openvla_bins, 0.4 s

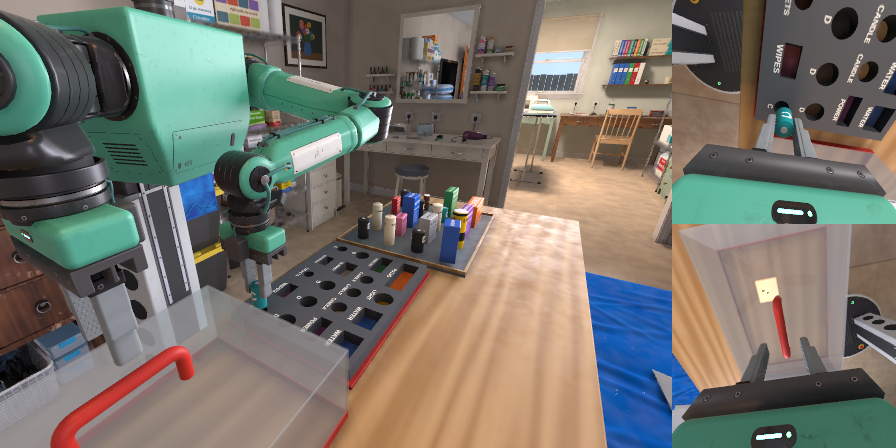R -201 98 286, 2 92 39, -85 -20 50, 46. L -141 115 586, 1 92 39, 85 20 -49, 25. Camera 608, -1 -92 -39

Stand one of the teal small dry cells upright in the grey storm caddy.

128 128 128 128 128 128 107 128 129 128 128 128 128 50
